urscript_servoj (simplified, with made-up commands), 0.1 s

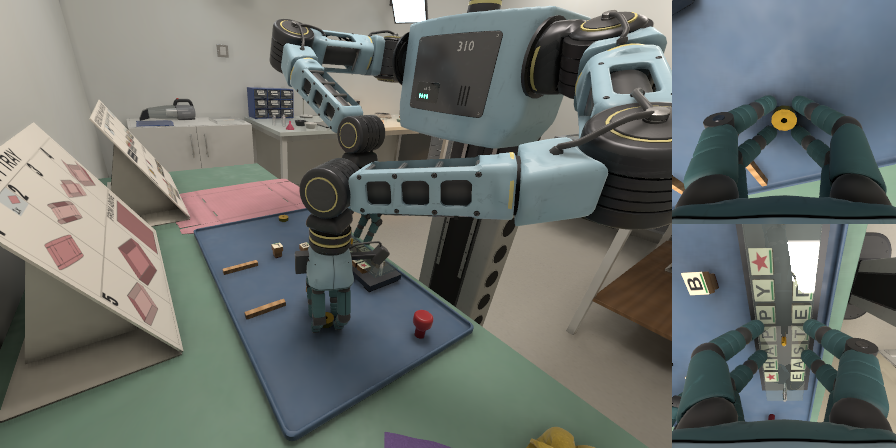R joints 94 11 -119 111 -97 62 99, 326 4 57, 0 0 -100, -100 -2 0, 38, tips 19 -27 131, 19 27 131, -19 27 131, -19 -27 131. L joints 63 37 -86 91 -112 79 126, 473 151 22, 0 0 -100, 34 94 0, 14, tips 18 15 131, 19 -15 131, -19 -16 131, -19 16 131. Torso joints 729. Base. Camera 671 471 374, -49 -75 -44, -85 52 6
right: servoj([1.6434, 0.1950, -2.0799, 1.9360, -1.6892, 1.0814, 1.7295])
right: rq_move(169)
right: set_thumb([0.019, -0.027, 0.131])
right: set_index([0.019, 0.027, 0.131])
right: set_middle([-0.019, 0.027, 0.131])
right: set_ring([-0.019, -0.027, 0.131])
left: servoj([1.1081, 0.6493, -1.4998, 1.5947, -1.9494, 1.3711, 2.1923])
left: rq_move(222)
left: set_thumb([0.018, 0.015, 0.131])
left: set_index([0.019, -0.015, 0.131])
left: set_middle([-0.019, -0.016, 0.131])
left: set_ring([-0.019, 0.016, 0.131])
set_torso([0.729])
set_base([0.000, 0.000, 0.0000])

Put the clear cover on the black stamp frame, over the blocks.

right: servoj([1.6428, 0.1956, -2.0807, 1.9362, -1.6907, 1.0803, 1.7298])
right: rq_move(203)
right: set_thumb([0.019, -0.022, 0.130])
right: set_index([0.019, 0.018, 0.129])
right: set_middle([-0.019, 0.018, 0.129])
right: set_ring([-0.019, -0.017, 0.129])
left: rq_move(225)
left: set_thumb([0.018, 0.013, 0.131])
left: set_index([0.019, -0.013, 0.131])
left: set_middle([-0.019, -0.014, 0.131])
left: set_ring([-0.019, 0.013, 0.131])
set_base([0.000, 0.000, -0.0001])
